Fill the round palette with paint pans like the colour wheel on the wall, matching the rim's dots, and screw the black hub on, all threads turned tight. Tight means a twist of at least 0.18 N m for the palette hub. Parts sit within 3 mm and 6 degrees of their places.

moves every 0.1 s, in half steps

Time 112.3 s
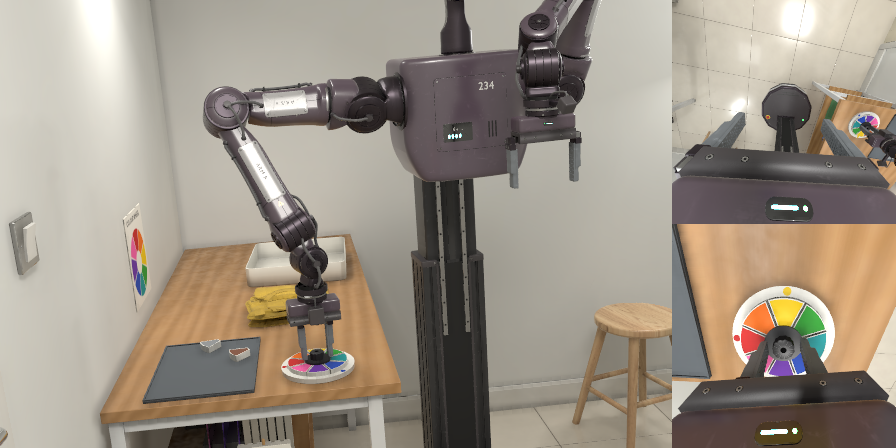C512 R478657645500600500598500521045e441522662 L595566616500600500401500484110e641457670

R502470501e509462474
R502442504e518430471
R502418501e530402468
R503408502e540386470
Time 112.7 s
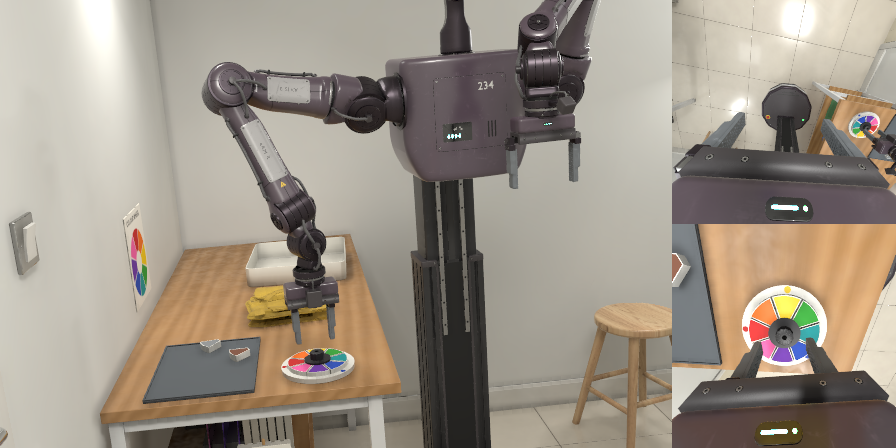C512 R477644644500600500598500521062e446507655 L595566616500600500401500484110e641457670

R502412504
R500434503
R500460503
R500482503
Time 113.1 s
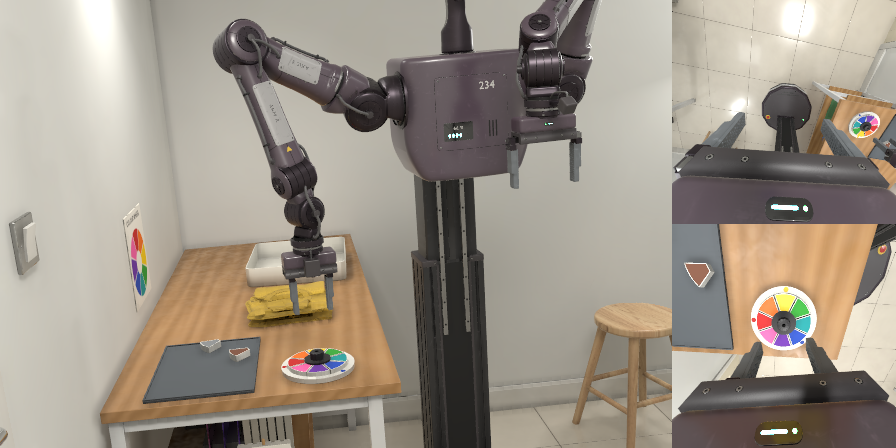C512 R478630644500600500598500521062e454489654 L596566616500600500401500484110e641457669

hold
hold
hold
hold
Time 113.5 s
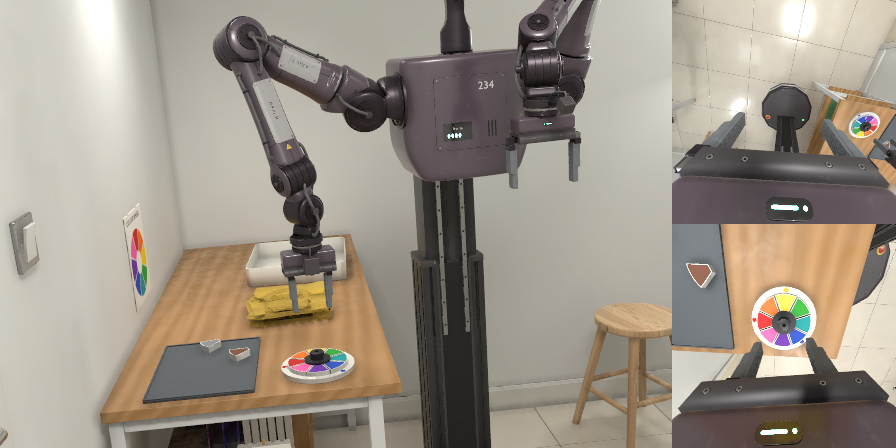C512 R477629645500600500598500521062e454488654 L595566616500600500401500484110e641457669

hold
hold
hold
hold
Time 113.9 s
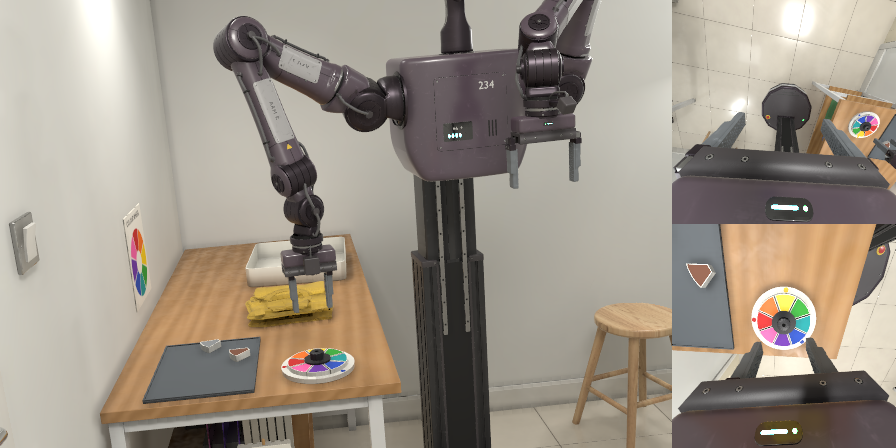C512 R478629645500600500598500521062e454488654 L595566616500600500401500484110e641457669

hold
hold
hold
hold
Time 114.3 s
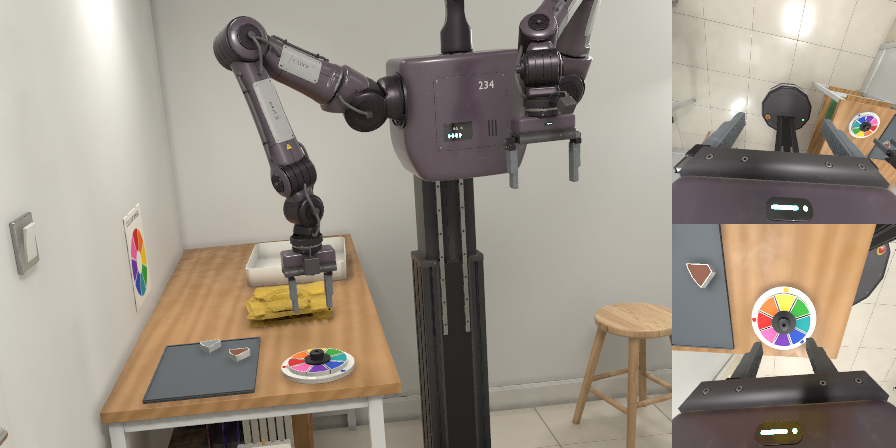C512 R478629645500600500598500521062e454488654 L595566616500600500401500484110e641457669

done
